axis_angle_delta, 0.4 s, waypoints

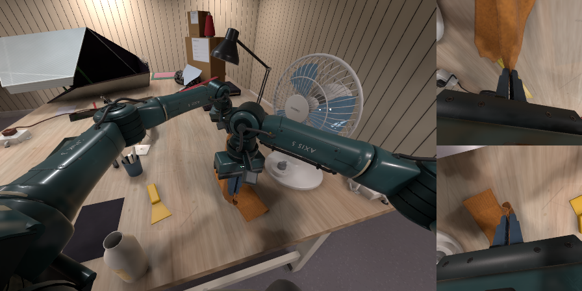R 393 89 853, -5 7 -100, -60 80 8, 4. L 690 188 854, 40 -11 -91, 5 99 -9, 4. Base. Head 20 36. Camera 112 30 1207, 76 28 -59, 34 -94 0

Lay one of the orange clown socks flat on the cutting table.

right position: 1.2 -3.7 -3.9; rotation: -0.38 -0.25 0.89 5.2; gripper: 0.6
left position: 1.1 -3.6 -4.1; rotation: -0.34 -0.54 -0.77 6.1; gripper: 0.7
base: 0.0 0.0 0.0
